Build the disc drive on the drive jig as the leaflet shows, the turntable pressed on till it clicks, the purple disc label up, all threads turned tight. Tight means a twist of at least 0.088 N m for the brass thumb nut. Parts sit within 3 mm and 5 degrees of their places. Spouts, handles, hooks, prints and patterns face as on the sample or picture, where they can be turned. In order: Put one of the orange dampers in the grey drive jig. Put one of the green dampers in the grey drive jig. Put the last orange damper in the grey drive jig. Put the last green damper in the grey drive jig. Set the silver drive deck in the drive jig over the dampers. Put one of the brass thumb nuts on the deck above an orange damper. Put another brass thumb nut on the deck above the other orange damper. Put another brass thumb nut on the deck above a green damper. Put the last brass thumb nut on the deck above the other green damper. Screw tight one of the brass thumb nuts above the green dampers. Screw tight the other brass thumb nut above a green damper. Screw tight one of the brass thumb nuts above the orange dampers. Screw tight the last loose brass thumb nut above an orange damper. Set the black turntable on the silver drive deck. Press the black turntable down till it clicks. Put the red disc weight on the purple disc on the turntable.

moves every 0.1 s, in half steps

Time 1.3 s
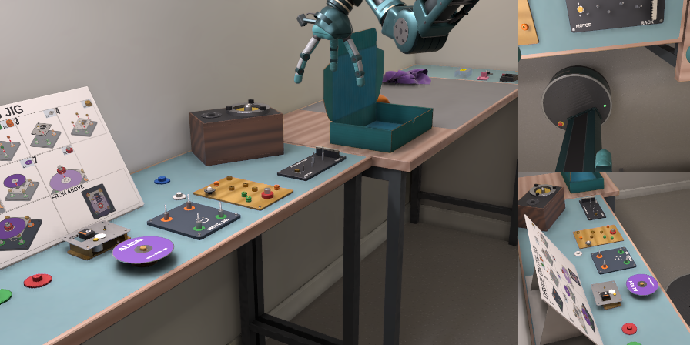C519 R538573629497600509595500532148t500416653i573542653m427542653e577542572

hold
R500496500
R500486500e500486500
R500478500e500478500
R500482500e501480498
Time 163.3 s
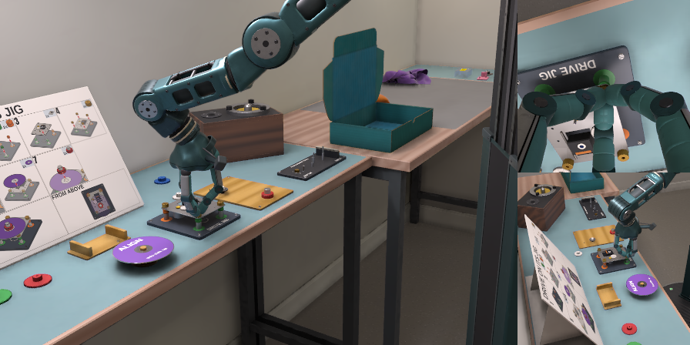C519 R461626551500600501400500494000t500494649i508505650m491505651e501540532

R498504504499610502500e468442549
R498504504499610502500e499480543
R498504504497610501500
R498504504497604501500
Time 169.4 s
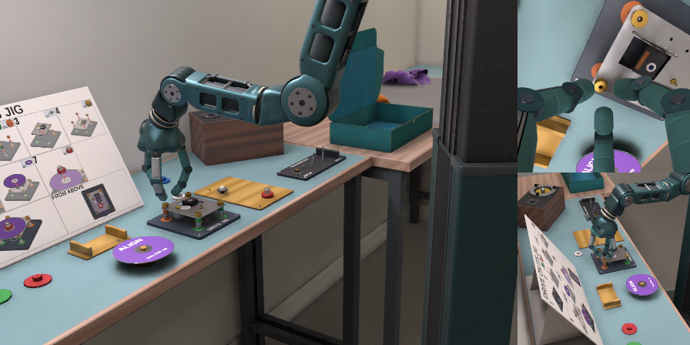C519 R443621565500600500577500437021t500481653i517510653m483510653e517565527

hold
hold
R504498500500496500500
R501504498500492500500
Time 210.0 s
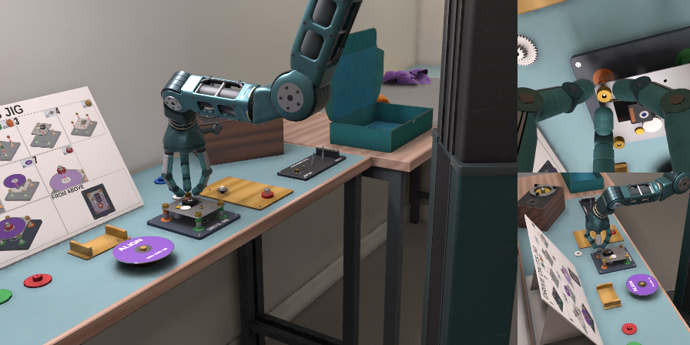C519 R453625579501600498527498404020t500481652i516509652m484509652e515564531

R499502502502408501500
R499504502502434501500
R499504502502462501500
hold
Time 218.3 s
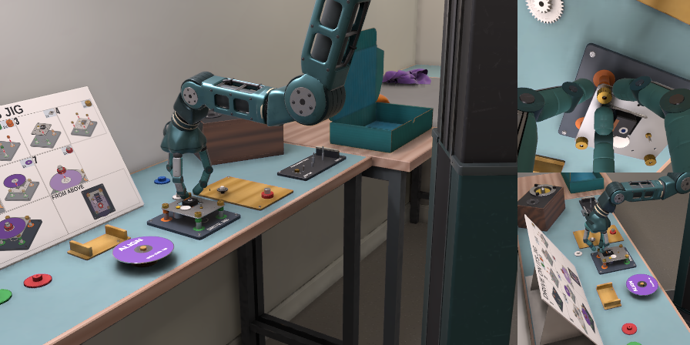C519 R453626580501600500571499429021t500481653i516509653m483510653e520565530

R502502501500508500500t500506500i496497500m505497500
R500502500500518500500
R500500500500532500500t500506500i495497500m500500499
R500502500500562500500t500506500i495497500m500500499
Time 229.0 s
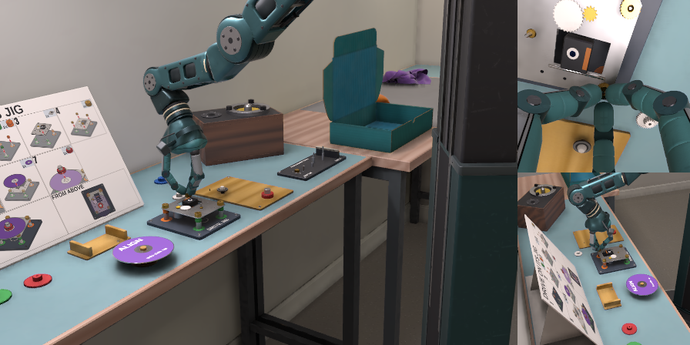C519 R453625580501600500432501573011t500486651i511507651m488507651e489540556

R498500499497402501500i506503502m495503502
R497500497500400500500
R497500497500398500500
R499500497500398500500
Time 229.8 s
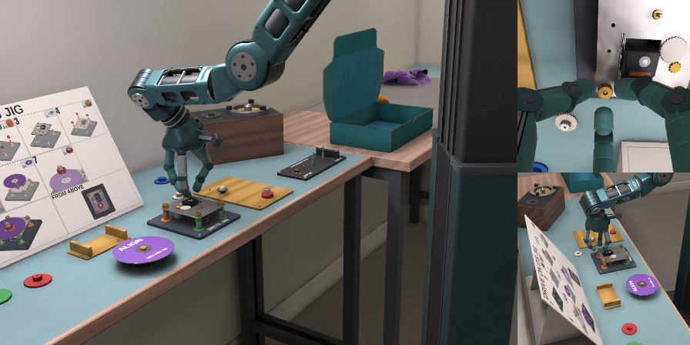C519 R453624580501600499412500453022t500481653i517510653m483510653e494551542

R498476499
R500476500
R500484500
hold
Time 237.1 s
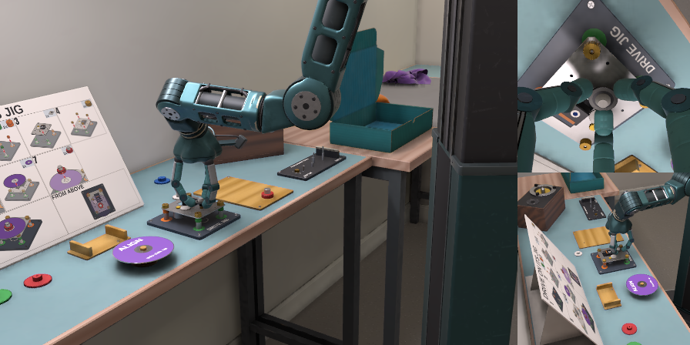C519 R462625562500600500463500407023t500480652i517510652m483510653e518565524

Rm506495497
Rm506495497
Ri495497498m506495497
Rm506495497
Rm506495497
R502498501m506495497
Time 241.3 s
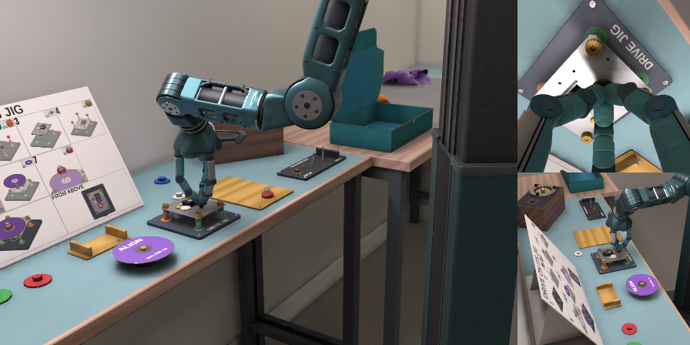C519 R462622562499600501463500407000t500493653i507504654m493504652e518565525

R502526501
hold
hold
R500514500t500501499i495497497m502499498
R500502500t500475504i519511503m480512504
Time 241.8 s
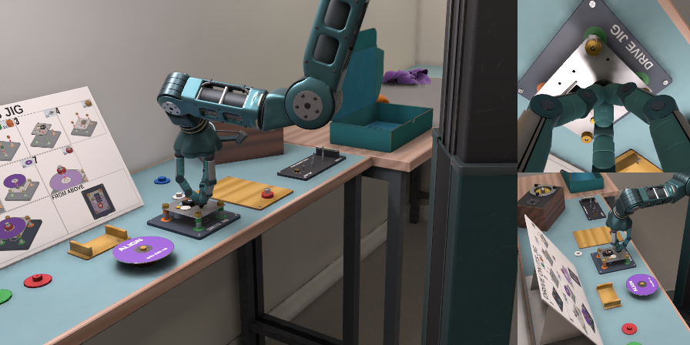C519 R462622562499600500463500407000t500493653i507504654m492504652e518565525

R500486500t500448503i546527502m455526503
R500468500t500445501i551530500m448530500
R501462498t500462496i539523495
R503470499t500480495i520511495
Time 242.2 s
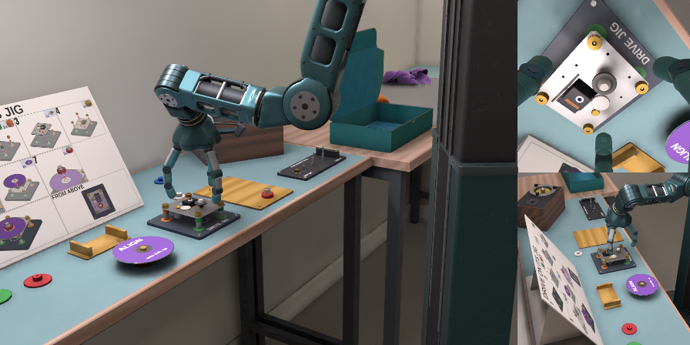C519 R462618562500600500463500407110t500437655i554531655m444532655e518566525

R503482499t500491497
hold
hold
hold
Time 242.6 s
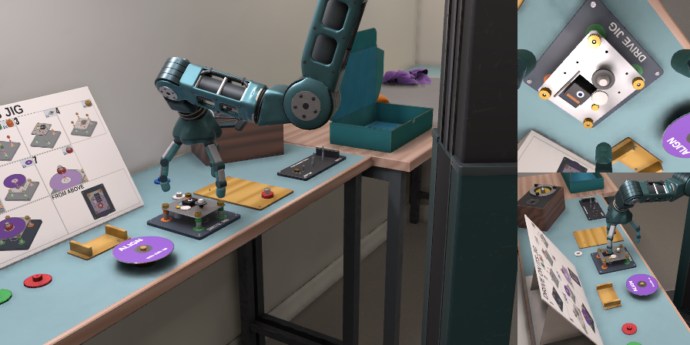C519 R462615562500600500463500407127t500428652i562536652m438536653e518565525

hold
R500500500
R498500495501500503500
R494498484500498509500
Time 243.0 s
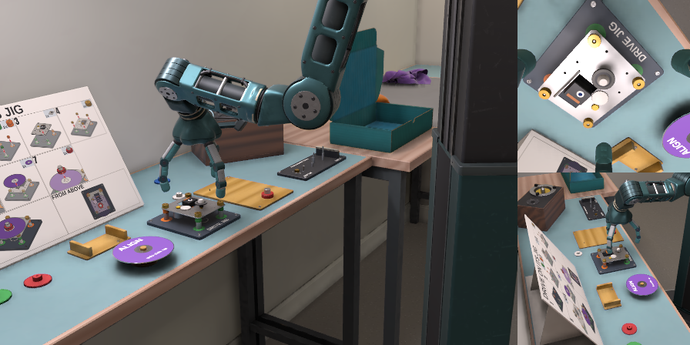C519 R462615562500600500463500407127t500428652i562536652m438536653e518565525

R489494465500494515500
R485490445500490524500
R478488425502486531500
R472490409505484535500
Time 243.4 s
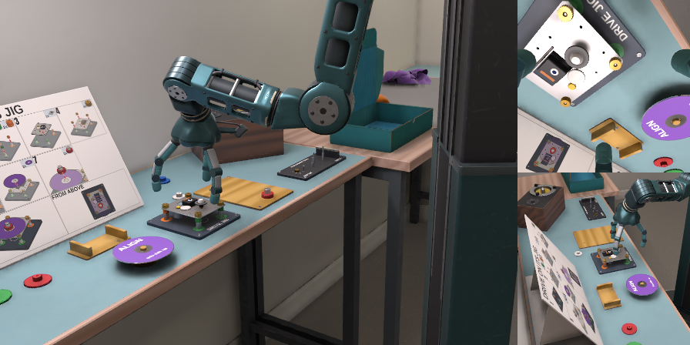C519 R458614551484599500469495405127t500428652i562536652m438536653e526567520

R468496399505482533500
R464506393505480524500
R456520400503482508500
R445534415502484486500
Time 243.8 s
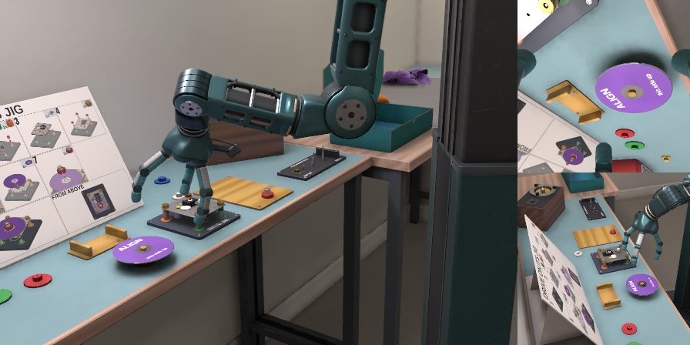C519 R451615530468595501483495402127t500428652i562536652m438536653e531568517

R442540438501488472500
R447540457500490465500
R461534474498494469500
R473524486500496476500
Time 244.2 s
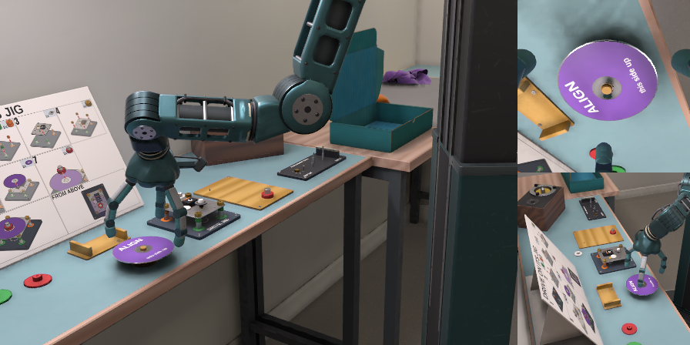C519 R441623520489599500489499401127t500428652i562536652m438536653e511563513

R483516493499498482500
R487510494499500487500
R490508498500500491500
R494504498
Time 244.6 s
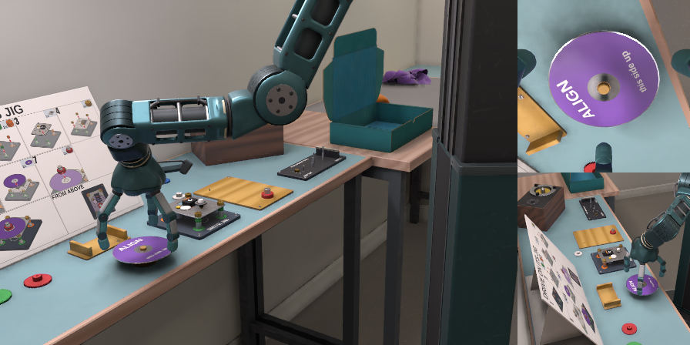C519 R438625519499600500490500401127t500428652i562536652m438536653e501559512

hold
hold
hold
R499510502
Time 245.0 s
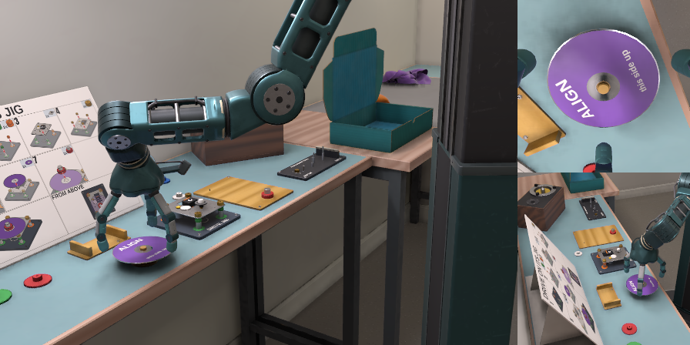C519 R438625519500600500490500401127t500428652i562536652m438536653e501559512

R499522502
R499532502
R500534500
R500530500
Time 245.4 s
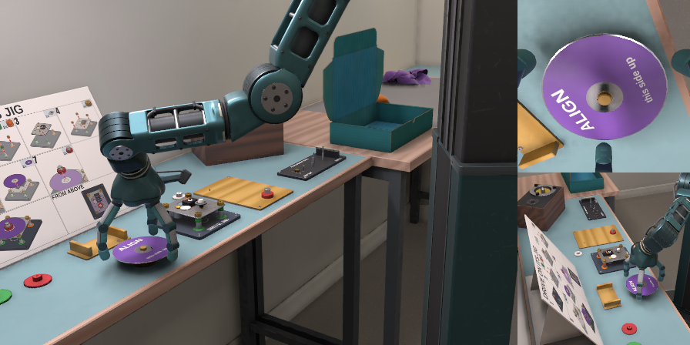C519 R438631519500600500490500401127t500428652i562536652m438536653e500559511

R500522500
R500512500
hold
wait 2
R501500498t500508500i495497500m504498500
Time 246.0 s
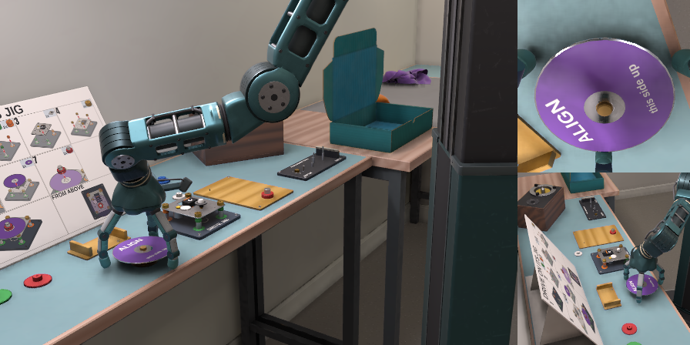C519 R438634519500600500490500401127t500428652i562536652m438536653e499558511

R501502498m508495500
Rt500506500i495497500m504498500
Rt500501500i495497500m504498500
Rm503498500
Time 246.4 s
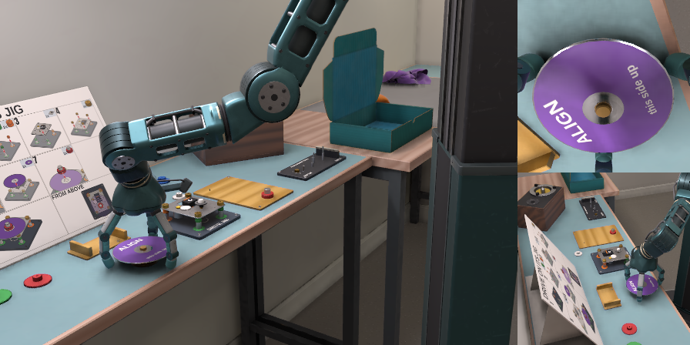C519 R438634519500600500490500401113t500436652i556532652m444533653e499558511

Rt500501500
Rt500503500
Rt500501500i496498500m503498500
Rt500501500i499500500m500500499
Rt500501500m499500500
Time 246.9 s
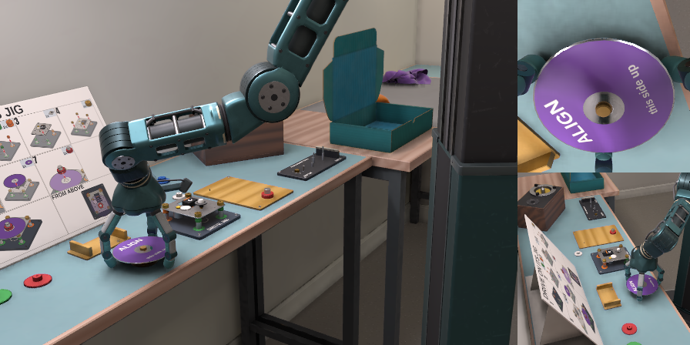C519 R438634519500600500490500401106t500437652i552530652m448530652e499558511

hold
hold
hold
R500494500
R500490500
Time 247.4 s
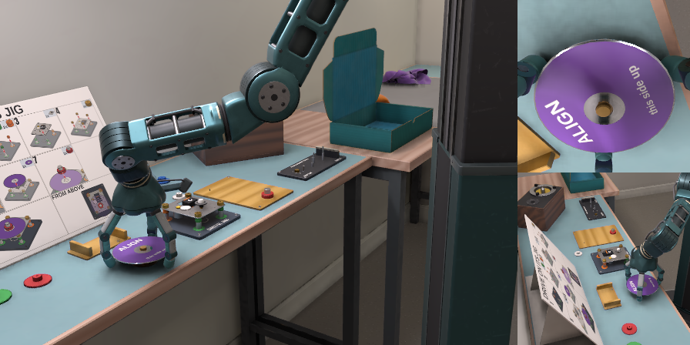C519 R438634519500600500490500401107t500438652i553531652m446531653e499558511

R500484500
R502480501
hold
hold
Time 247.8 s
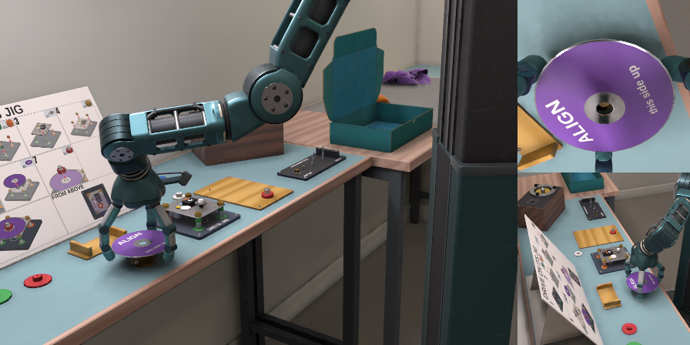C519 R438631519499600500490500401107t500438652i553531652m446531653e500559511

R500500500
hold
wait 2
R500484500
R501468503
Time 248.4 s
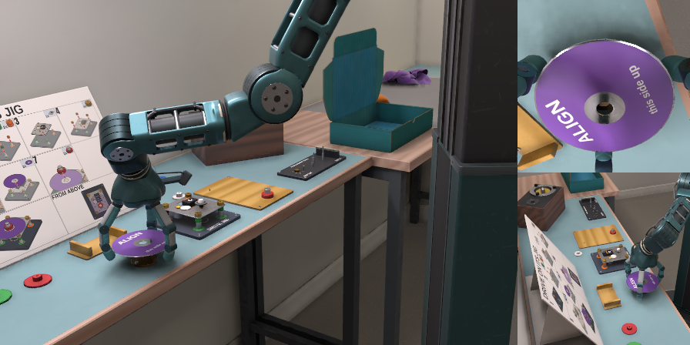C519 R438631519500600500490500401107t500438652i553531652m446531653e500559511

R511454520
R524452541500498500500
R536464564
R544484578501498498500
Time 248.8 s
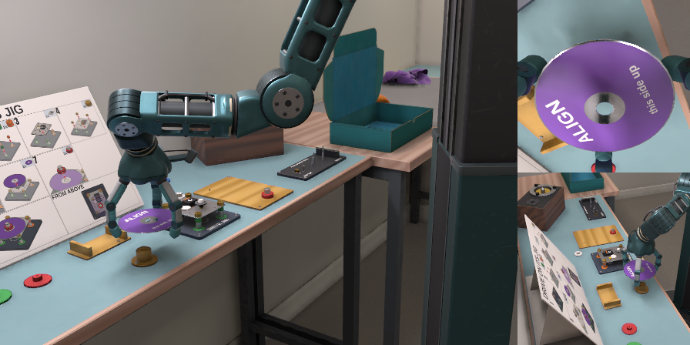C519 R442621526499600500491500400107t500438652i553531652m446531653e506562515

R548498586501498498500
R548502586
R548504584500500500500
R548504584
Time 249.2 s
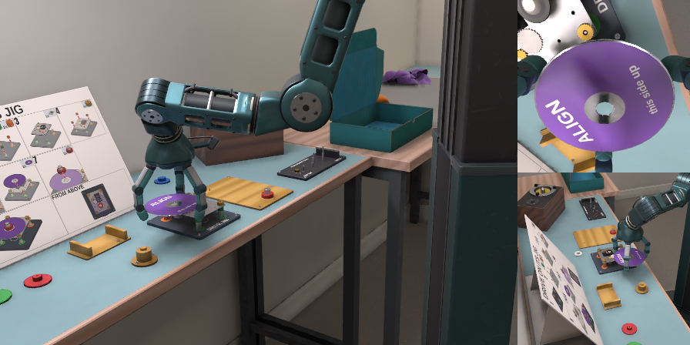C519 R451621542500600500492500400107t500438652i553531652m446531653e516565520

R547502582
R543502576502502501500
R533502560
R524502541
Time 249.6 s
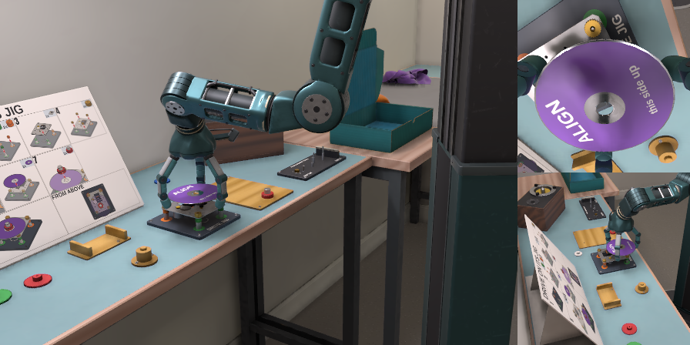C519 R460622558500600499491499400107t500438652i553531652m446531653e522567523

R510500522
hold
R500500500
hold
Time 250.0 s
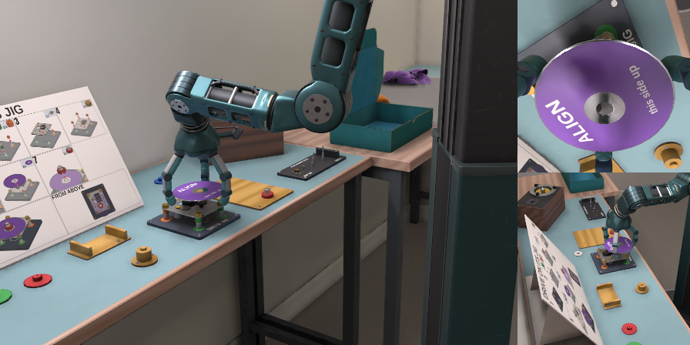C519 R462622562500600500491500400107t500438652i553531652m446531653e523567523

R501502498
R502512501
R502522501
R501524503
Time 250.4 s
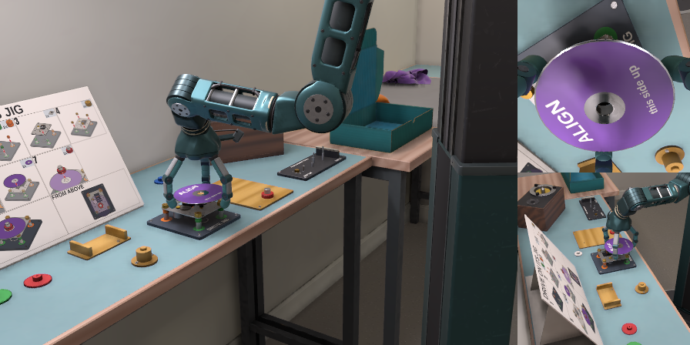C519 R462624562500600500491500400107t500438652i553531652m446531653e523567523

R502522501
R499518502
R500516500
hold
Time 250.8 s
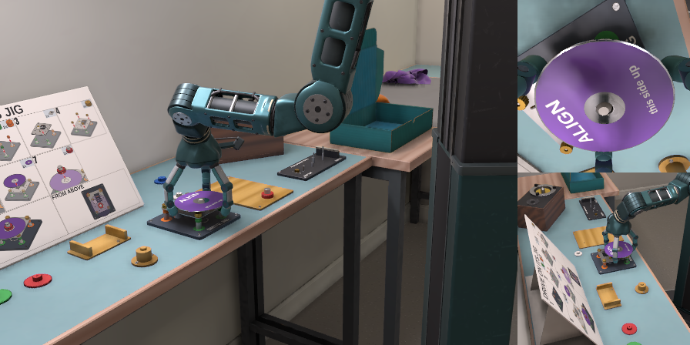C519 R462628562500600500491500400107t500438652i553531652m446531653e523567523

hold
hold
Rt500495500i505503500m496502500
R500498500t500491500i509505500m492504500
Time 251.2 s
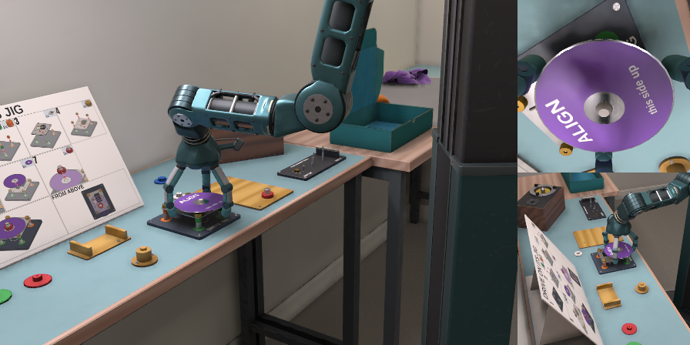C519 R462628562500600500491500400112t500435652i556532652m444532653e523567523

hold
hold
hold
R500496500
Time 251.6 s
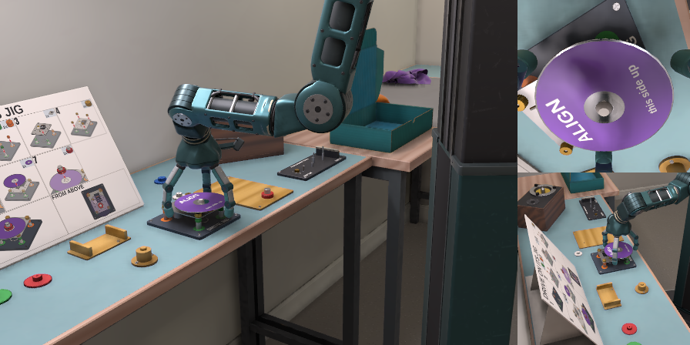C519 R462628562500600500491500400125t500429652i562536652m439535653e523567523

R500484500
R500472500
R500464500
R500466500
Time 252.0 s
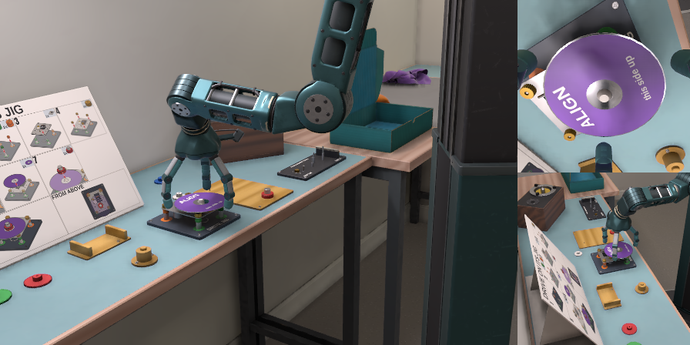C519 R462622562500600500491500400125t500429652i562536652m438536653e523567523

R500478500
R500490500
hold
R500500500
R502500501t500506500i497498500m502499500
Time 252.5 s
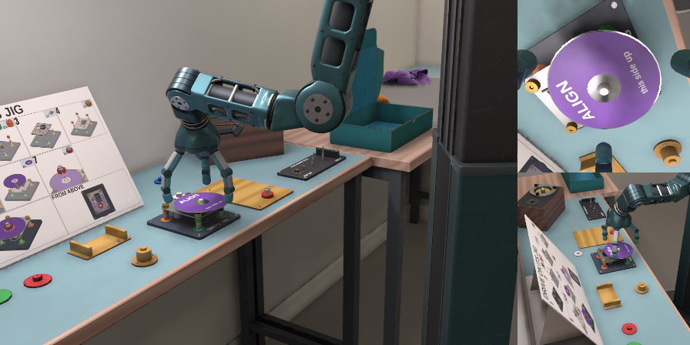C519 R462620562500600500491500400125t500429652i562536652m438536653e523567523

R509498504504504502500t500512500i492496500m507496500
R519494511507506503500t500514500i489494500m510494500
R530490517510510507500t500508500i489494500m510494500
R535486524514512508500i489494500m510494500
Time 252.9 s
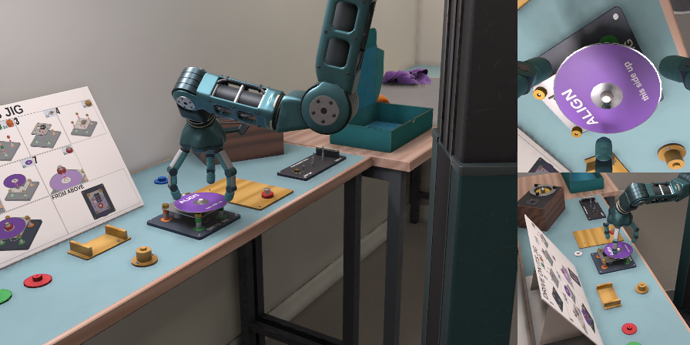C519 R465619564497600504487504401101t500443652i551530652m448530653e527567522

R541488527516514509500t500502500i489494500m510494500
R543488527516514509500t500504500i489494500m510494500
R543490527515514511500t500507500i490494500m510494500
R544490528513516510500t500508500i490494500m510494500
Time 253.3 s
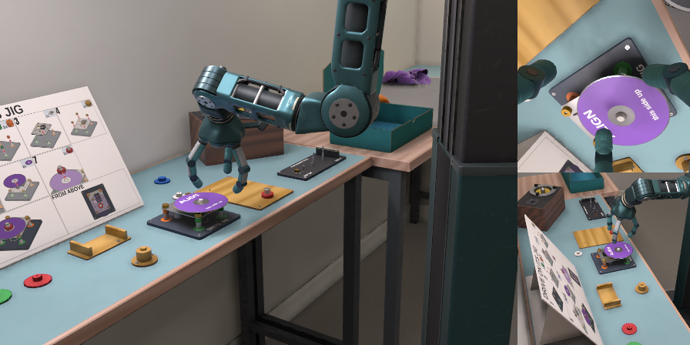C519 R474616570491598515477513404080t500447652i539522652m459523653e535568519

R546494529513516510500t500511500i490494500m510494500
R547494532513516510500t500512500i490494500m511494500
R549498532511518509500t500512500i490494500m511494500
R552502536507518509500t500512500i490494500m511494500
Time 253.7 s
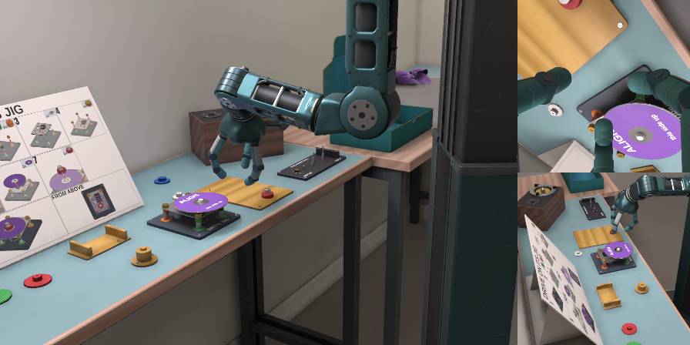C519 R482615576487596524466518408055t500459652i528516652m470517653e543568515

R551508538501518507500t500512500i491495500m510494500
R548514540497518503500t500512500i496498500m505497500
R538518538490516498500t500506500m502499499
R530522537485514495500t500503499i494496498m507496498
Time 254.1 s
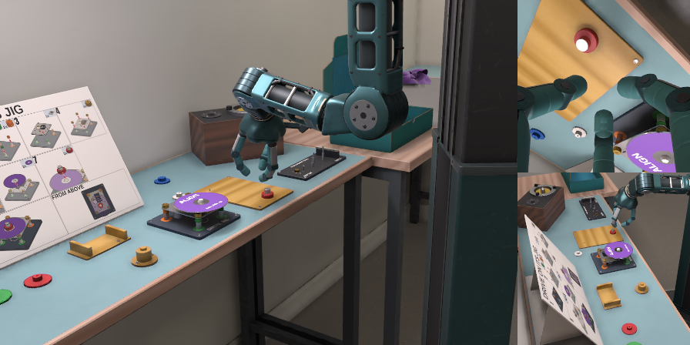C519 R493618584487596524453515413031t500475653i520511652m480511653e544568514

R520522535483512493500t500502500i498499500m502499500
R515522531482510492500t500501500m501500500
R510520526481506489500t500505498i496498498m503498498
R509520524481506489500t500503500i501500500m499500500
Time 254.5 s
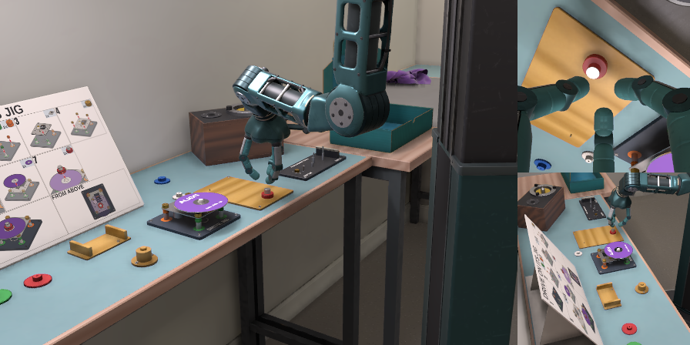C519 R496622590492599514447508415026t500476652i517510652m483510652e536568520

R505518519484504491500t500502499i497498499m503498499
R504514515488504493500t500503499i495497498m505497498
R502510512489502495500t500499501i501501501m499501501
R502508510491502496500t500502500i499499500m501499500
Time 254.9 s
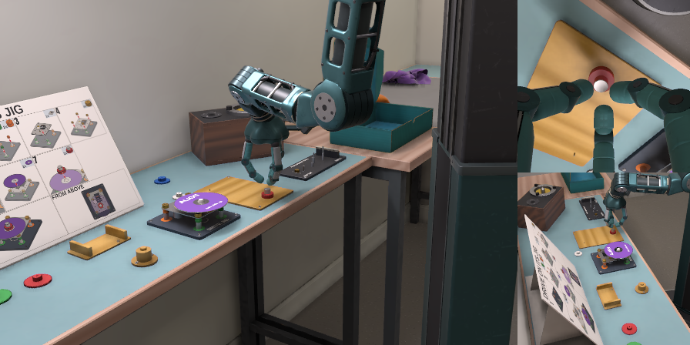C519 R498626594499600502445501416017t500480651i513508650m487508650e531567527

Rt500499501i505503502m495503502
Rt500500501i503502501m497502501
hold
hold
